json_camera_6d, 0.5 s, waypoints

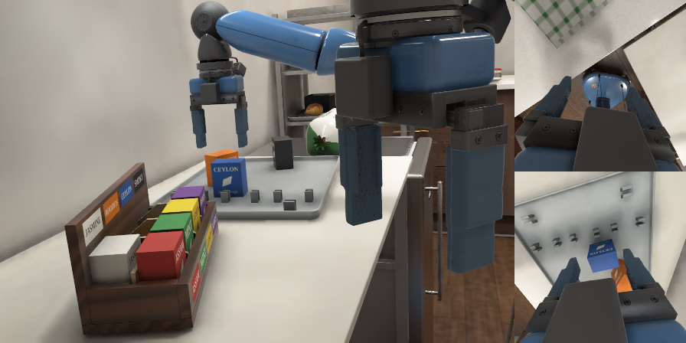R -69 -60 1005, 7 97 22, -95 0 30, 76. L 104 36 349, 8 97 23, -42 -17 89, 94. Base. Camera 287, -8 -97 -23
{"right": {"position": [-0.069, -0.060, 1.005], "rotation": [-0.291, 0.230, -0.928, -0.954, 0.004, 0.300], "gripper": 0.076}, "left": {"position": [0.104, 0.036, 0.349], "rotation": [-0.905, 0.166, -0.392, -0.418, -0.174, 0.892], "gripper": 0.094}, "base": [0.000, 0.000, 0.000]}

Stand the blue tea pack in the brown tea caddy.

{"right": {"position": [-0.063, -0.055, 1.036], "rotation": [-0.207, 0.238, -0.949, -0.975, 0.026, 0.219], "gripper": 0.076}, "left": {"position": [0.104, 0.036, 0.349], "rotation": [-0.905, 0.166, -0.392, -0.418, -0.174, 0.892], "gripper": 0.094}, "base": [0.000, 0.000, 0.000]}
